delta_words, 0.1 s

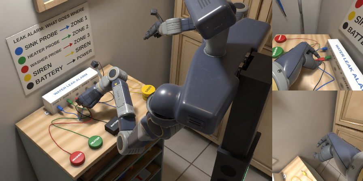R 36 847 1351, -66 72 20, 29 0 96, 12, tips 15 27 124, 15 66 125, 6 44 74, -10 40 66, -22 39 60. L -282 1000 1049, -52 73 45, 60 -6 80, 1, tips 14 -34 124, 16 -56 126, 7 -45 62, -10 -42 56, -22 -42 51. Base. Camera 1072, -1 67 74, 100 2 0

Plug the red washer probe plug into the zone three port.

R right 0 open 1t500500500i500501500m500500500r500500500l500500500 L right 16 down 11 away 35 tipaway 2 tipright 2 close 1t503476490i505524489m500500500r500500500l501501501 B500500500
